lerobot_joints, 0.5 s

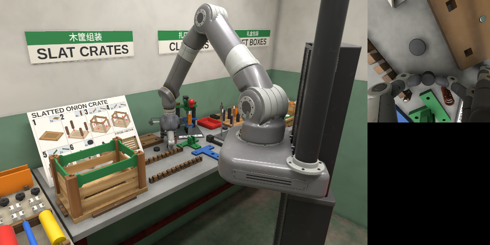R joints 45 44 12 106 -25 36 31, 489 -308 5, 0 0 -100, 45 -89 0, 28, tips 0 -28 157, 30 119 162, 0 23 160, -30 118 162. Torso joints 761. Base. Camera 54 801 570, 29 -89 -34, -95 -31 0
{"j1.pos": 44.9, "j2.pos": 44.1, "j3.pos": 11.5, "j4.pos": 106.1, "j5.pos": -25.1, "j6.pos": 36.4, "j7.pos": 30.9, "grip.pos": 19, "thumb_x.pos": 0.0, "thumb_y.pos": -28.1, "thumb_z.pos": 157.4, "index_x.pos": 30.3, "index_y.pos": 118.5, "index_z.pos": 162.5, "middle_x.pos": 0.0, "middle_y.pos": 23.4, "middle_z.pos": 159.7, "ring_x.pos": -30.3, "ring_y.pos": 118.1, "ring_z.pos": 162.5, "t1.pos": 761.3, "forward.pos": 0.0, "left.pos": 0.0, "turn_left.pos": 0.0}

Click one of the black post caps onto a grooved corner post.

{"j1.pos": 44.9, "j2.pos": 44.1, "j3.pos": 11.5, "j4.pos": 106.1, "j5.pos": -25.1, "j6.pos": 36.4, "j7.pos": 30.8, "grip.pos": 8, "thumb_x.pos": 0.0, "thumb_y.pos": -25.5, "thumb_z.pos": 156.2, "index_x.pos": 30.3, "index_y.pos": 107.6, "index_z.pos": 169.9, "middle_x.pos": 0.0, "middle_y.pos": 19.6, "middle_z.pos": 158.2, "ring_x.pos": -30.3, "ring_y.pos": 107.9, "ring_z.pos": 170.2, "t1.pos": 761.2, "forward.pos": 0.0, "left.pos": 0.0, "turn_left.pos": 0.0}
